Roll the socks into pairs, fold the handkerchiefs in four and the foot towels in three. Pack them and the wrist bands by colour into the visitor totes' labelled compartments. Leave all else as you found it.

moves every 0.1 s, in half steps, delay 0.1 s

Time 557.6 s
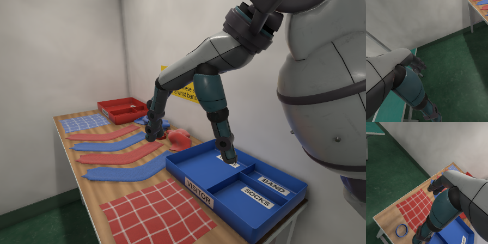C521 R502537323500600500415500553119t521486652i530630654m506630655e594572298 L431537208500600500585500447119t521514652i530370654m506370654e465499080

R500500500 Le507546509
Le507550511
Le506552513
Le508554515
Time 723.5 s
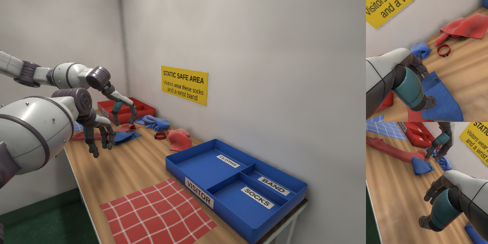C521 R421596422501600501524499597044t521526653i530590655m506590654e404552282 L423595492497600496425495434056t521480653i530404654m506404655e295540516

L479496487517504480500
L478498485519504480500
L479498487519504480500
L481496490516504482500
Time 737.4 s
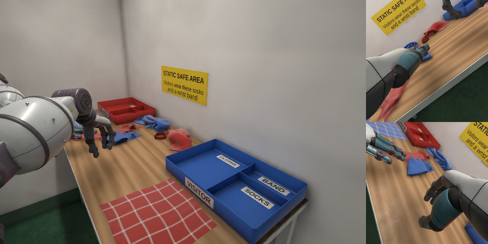C521 R421596422501600501524499597044t521526653i530590655m506590654e404552282 L365613460524596512412526460035t573372592i537323619m506310626e241540518

L474446565497524512500e455386553
L475448572495526511500
L475448572495526511500
L473448571495526511500
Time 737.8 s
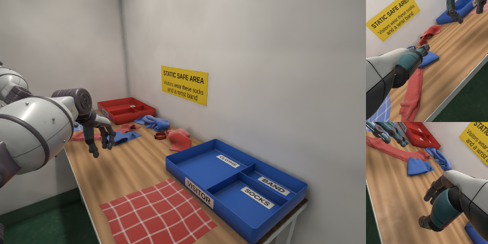C521 R421596422501600501524499597044t521526653i530590655m506590654e404552282 L359602473518598507405519476035t573372592i537323619m506310626e231517526

L473448569495526511500
L478452566495522509500
L481458558497520508500
L487466545497516508500
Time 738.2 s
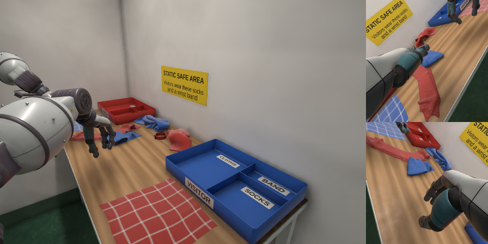C521 R421596422501600501524499597044t521526653i530590655m506590654e404552282 L354592486512599502401512493035t573372592i537323619m506310626e222499528

L490476533497512506500
L496486518
hold
hold
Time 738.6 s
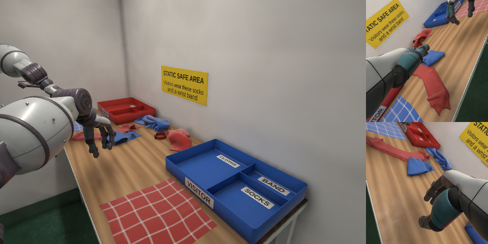C521 R421596422501600501524499597044t521526653i530590655m506590654e404552282 L352587492509600500400509500035t573372592i537323619m506310626e220495528

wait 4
L500500502
hold
hold
hold
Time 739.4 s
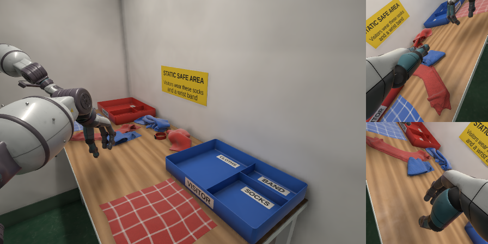C521 R421596422501600501524499597044t521526653i530590655m506590654e404552282 L352587492509600500400509500035t573372592i537323619m506310626e220495528

Lt503502501i500502502
Lt520520512i498512513m500508508
Lt526554534i495526524m499527520
Lt503587552i494536527m499541523
Lt452606550i495534521m500541517
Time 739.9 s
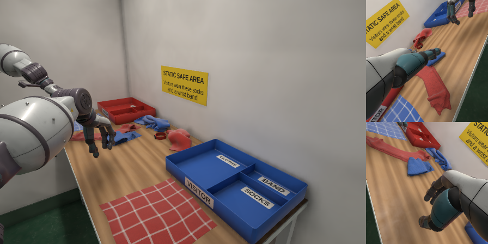C521 R421596422501600501524499597044t521526653i530590655m506590654e404552282 L352587492509600500400509500060t598423625i533348643m506338646e220495528

Lt426590527m500528509
Lt442552507i499510504m500518504
Lt473524496m500509501
Lt490508497m500504500
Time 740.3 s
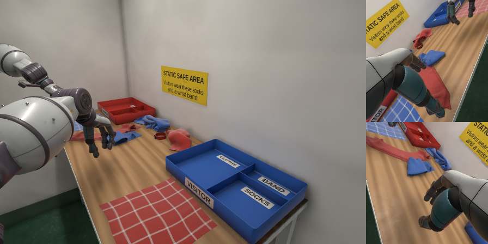C521 R421596422501600501524499597044t521526653i530590655m506590654e404552282 L352587492509600500400509500119t526510653i530370653m506369654e220495528

hold
hold
Lt499501500
hold
hold
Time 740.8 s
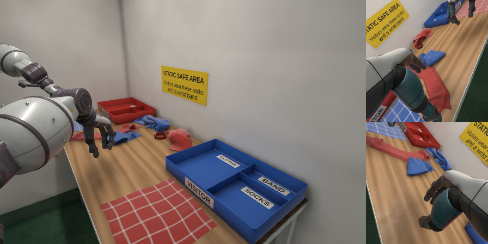C521 R421596422501600501524499597044t521526653i530590655m506590654e404552282 L352587492509600500400509500119t521514652i530370653m506370654e220495528

hold
R496494514502506498500t500501500i500499500m500499500
R491492527504514498500
R483496540504522497500 L500502500
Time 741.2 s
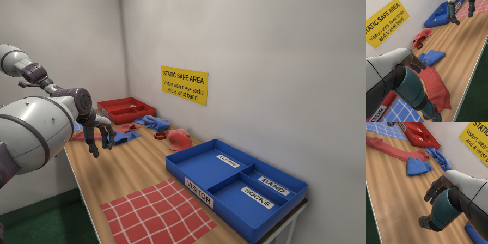C521 R421595423501600502527498596043t521526653i530590655m506590654e403555285 L352587492509600500400509500119t521514652i530370653m506370654e220495528

R478498548506526497500
R475498553507530495500
R475496555507532495500
R475498555507532495500
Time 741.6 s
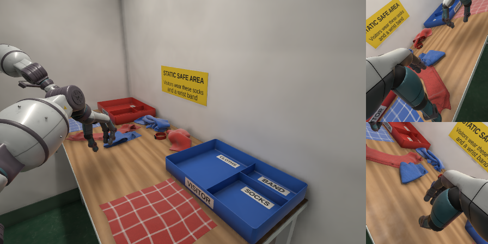C521 R417595434504600506545493589042t522527653i530589655m506589654e395567296 L352587492509600500400509500119t521514652i530370653m506370654e220495528

R475498557509532493500
R475500557509532493500
R475500557507532493500
R477502560507532493500e450544581
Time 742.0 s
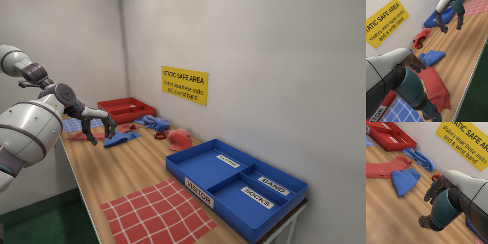C521 R412594445509599510564486576042t522527653i530589655m506589654e384578311 L352587492509600500400509500119t521514652i530370653m506370654e220495528

R476504562507532493500
R478512564505532493500
R480518566503532492500
R479522570503532490500
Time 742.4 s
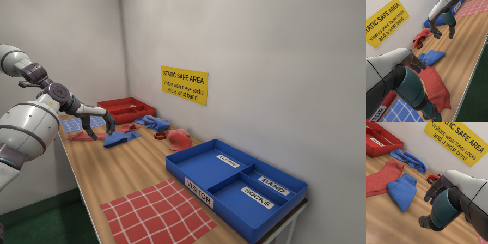C521 R408596458515598512579481559042t522527653i530589655m506589654e373586329 L352587492509600500400509500119t521514652i530370653m506370654e220495528

R481524570505532491500e447518590
R484522565505528493500
R485518555503524492500
R489516543501520494500
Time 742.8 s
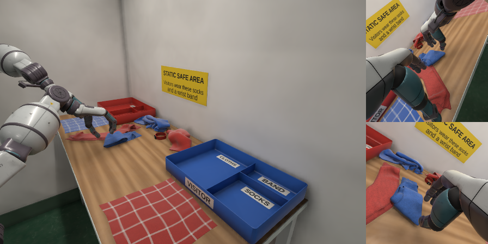C521 R405600472522597511588475540042t522527653i530589655m506589654e363589346 L352587492509600500400509500119t521514652i530370653m506370654e220495528

R490512531501514494500
R496506518502508496500
hold
hold
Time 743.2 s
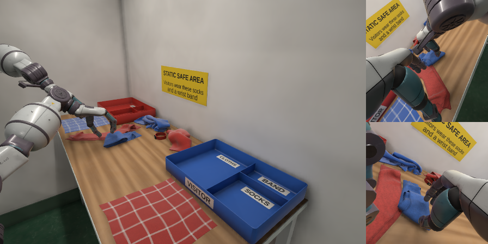C521 R404602478526596509591472531042t522527653i530589655m506589654e360589352 L352587492509600500400509500119t521514652i530370653m506370654e220495528

hold
hold
hold
R498504502
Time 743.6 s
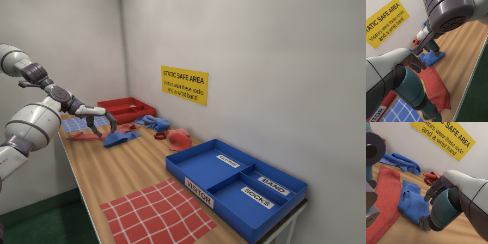C521 R404602477526596509591472531042t522527653i530589655m506589654e360589352 L352587492509600500400509500119t521514652i530370653m506370654e220495528

R498504500
hold
hold
hold
R500518500
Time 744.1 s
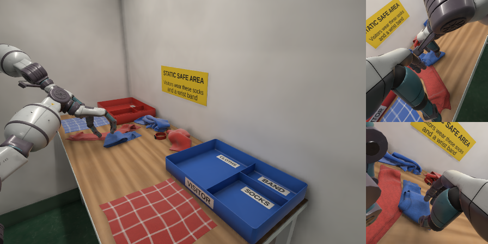C521 R404603477526596509591472531042t522527653i530589655m506589654e360589352 L352587492509600500400509500119t521514652i530370653m506370654e220495528

R502534500
R502544500498500500500e501502492 L500500500
R502540500e503502492
R500526500
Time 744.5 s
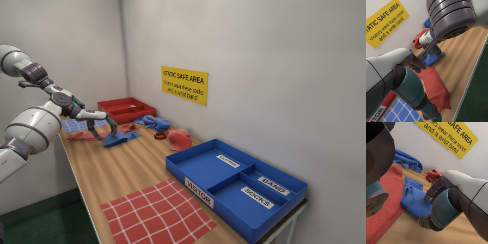C521 R404609478526596509591472531042t522527653i530589655m506589654e359590350 L352587492509600500400509500119t521514652i530370653m506370654e220495528

hold
hold
hold
hold
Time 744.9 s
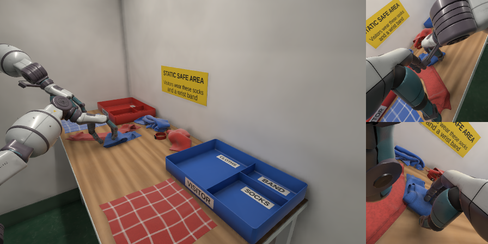C521 R404611478526596509591472532042t522527653i530589655m506589654e359590350 L352587492509600500400509500119t521514652i530370653m506370654e220495528

hold
R502502502
R502504502
R500506500
R500504500
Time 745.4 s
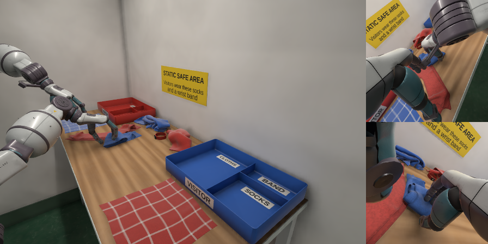C521 R404612478526596509591472532042t522527653i530589655m506589654e359590350 L352587492509600500400509500119t521514652i530370653m506370654e220495528

R502504500
R502502500
hold
R500502500
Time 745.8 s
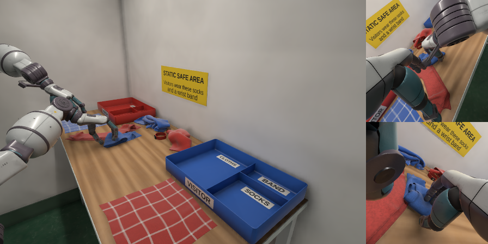C521 R405613478526596509591472532042t522527653i530589655m506589654e359590350 L352587492509600500400509500119t521514652i530370653m506370654e220495528

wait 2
Rt500502500i500497500m500498500
R502502500t500505500i500495500m500495500
Ri500494500
R504502500t500504500i500494500m500495500
R504502502t500504500i500494500m500495500
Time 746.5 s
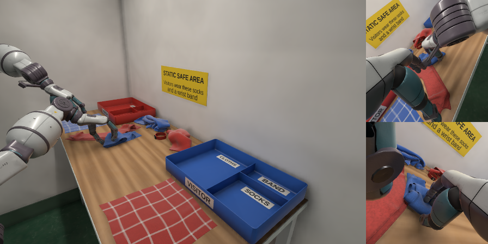C521 R405613478526596509591472532032t522532653i530583655m506584654e359590350 L352587492509600500400509500119t521514652i530370653m506370654e220495528

Rt500504500i500494500m500495500
R502504500t500504500i500493500m500495500
R504504500t500504500i500493499m500495500
Rt499504500i500493499m500495500
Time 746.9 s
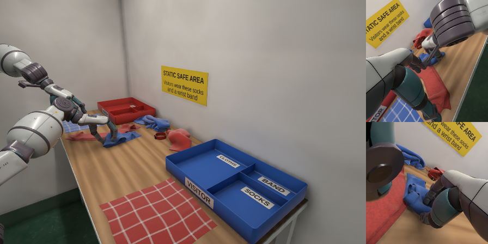C521 R406613478526596509591472531020t522536653i530576655m506578654e359590350 L352587492509600500400509500119t521514652i530370653m506370654e220495528

R502504502t499504500i500493499m500495500
R502504502t500505500m500495500
R504504500500500502500t500505500i500494500m500495500
Rt500506500i500494500m500495500
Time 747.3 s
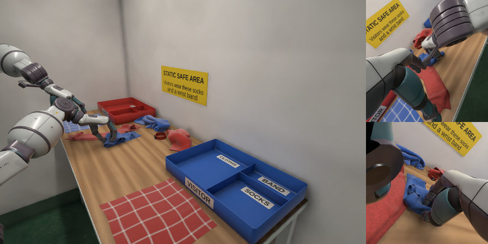C521 R406613478526596509591472531011t521540654i530572655m506572655e360590350 L352587492509600500400509500119t521514652i530370653m506370654e220495528

R504504500t500506500i500493500m500495500
Rt500507500i500497499m500494500
R502504502t500506499m500494499
R502504502500500500500t500503499m500493499
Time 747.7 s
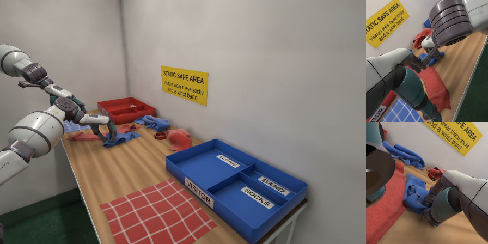C521 R406613478526596509591473531006t521543655i530570656m506567656e360590350 L352587492509600500400509500119t521514652i530370653m506370654e220495528

Rt501508498i500494499m500497499
R502504500t502520494i499487496m500494497
Rt503532488i499480492m501491494
Rt504537485i499476489m501488493
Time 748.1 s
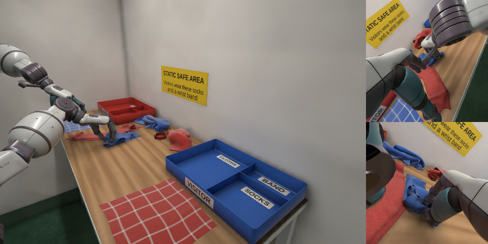C521 R407613478526596509591472531002t521544654i529568655m505566655e360590350 L352587492509600500400509500119t521514652i530370653m506370654e220495528

hold
hold
R503502490500494502500
R504500480500490502500
R506498470500486500500
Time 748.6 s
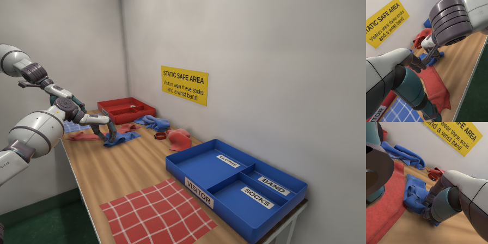C521 R407613478525596510590473534002t521545654i529567655m505566655e361590347 L352587492509600500400509500119t521514652i530370653m506370654e220495528

R506496465500482500500
R507496459500482500500
R505494456500482500500
R504496454500482500500
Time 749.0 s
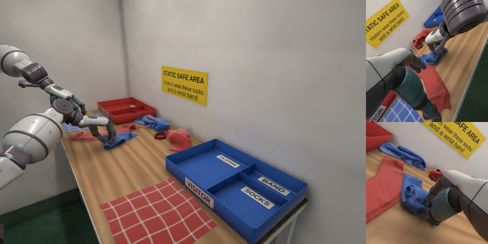C521 R408612470524596513585472544001t521545654i529568655m505566655e365589335 L352587492509600500400509500119t521514652i530370653m506370654e220495528

R502496450500484502500e529488431
R500498448500488502500e524488432
R499498445500492500500e516488433
R497502445500494500500
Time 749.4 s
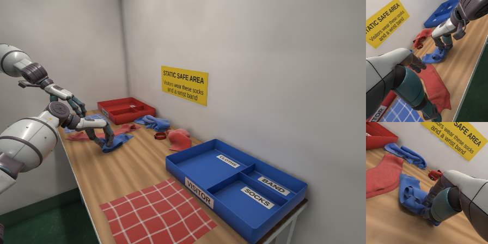C521 R408611460523596515581473553001t521545654i529568655m505566655e370587321 L352587492509600500400509500119t521514652i530370653m506370654e220495528

R496500447500496500500
R492502451498500502500
R487502458500506502500
R482504466500512500500
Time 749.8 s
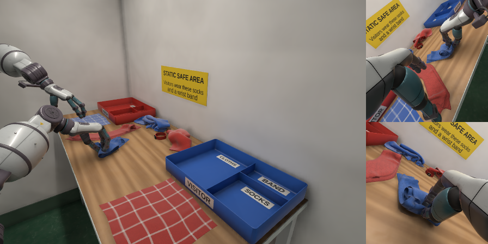C521 R406611449522596515580473554001t521545654i529568655m505566655e368586311 L352587492509600500400509500119t521514652i530370653m506370654e220495528

R478502469498516500500
R477502475498518500500
R480500479500516500500e472510501
R486502484498514500500
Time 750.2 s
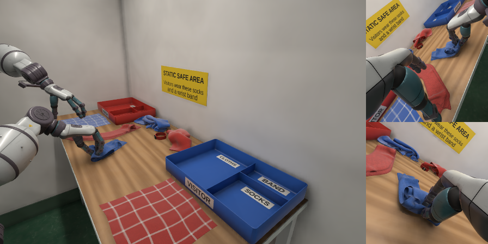C521 R402612443524596513585473544001t521545654i529568655m505566655e361588309 L352587492509600500400509500119t521514652i530370653m506370654e220495528

R490502487498510500500
hold
hold
hold
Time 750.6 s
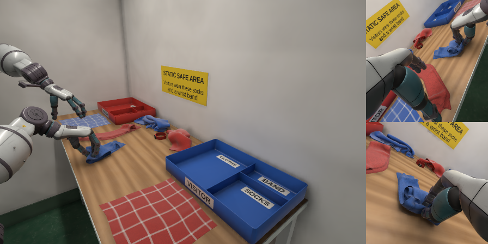C521 R400612441525596511588473540001t521545654i529567655m505566655e359589309 L352587492509600500400509500119t521514652i530370653m506370654e220495528

hold
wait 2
R500498500498498502500
R502494502498494504500
R505490505495490505500
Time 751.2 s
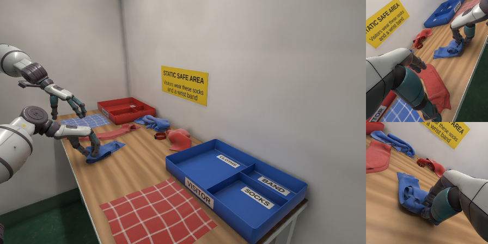C521 R400611441523597511587474542001t521545654i529567655m505566655e360589310 L352587492509600500400509500119t521514652i530370653m506370654e220495528

R505490507495488509500
R505488507493486509500
R505486507493486509500
R505486507493486509500
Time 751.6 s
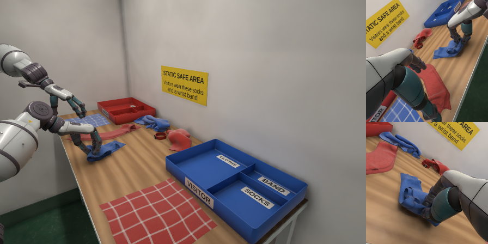C521 R401609442517598508584482551001t521545654i529567655m505566655e366587311 L352587492509600500400509500119t521514652i530370653m506370654e220495528

R505486507495486511500
R507486507495484511500
R507486509493484511500
R507486509493486511500
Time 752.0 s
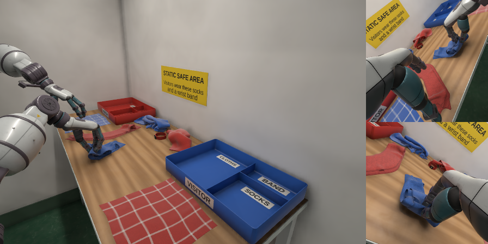C521 R402606444509600505579490560001t521545654i529567655m505566655e372585313 L352587492509600500400509500119t521514652i530370653m506370654e220495528

R505488509493486511500
R507488509493486509500
R507488509493486509500
R509490511491488511500e535486524
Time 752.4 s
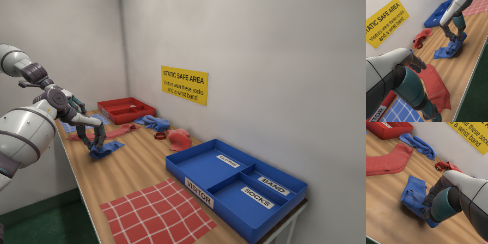C521 R403604445502600500573499568001t522545654i529567655m505566655e379583316 L352587492509600500400509500119t521514652i530370653m506370654e220495528

R510492515491490511500e534486532
R514492520489492511500
R514494520486490512500
R512494520486490512500
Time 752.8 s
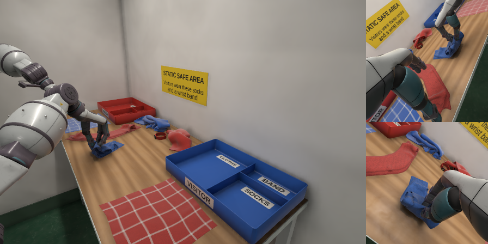C521 R405602448494599491568511573001t522545654i529567655m505566655e385580324 L352587492509600500400509500119t521514652i530370653m506370654e220495528

R512494520489492511500
R514494520489492511500
R514494520487492510500
R511494522487490510500
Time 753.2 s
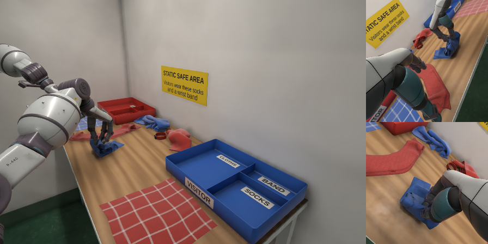C521 R407601452487597482562522575001t522545654i529567655m505566655e390577333 L352587492509600500400509500119t521514652i530370653m506370654e220495528

R511494522487490510500
R514496520487492510500
R514496520489492511500
R513500522487492510500
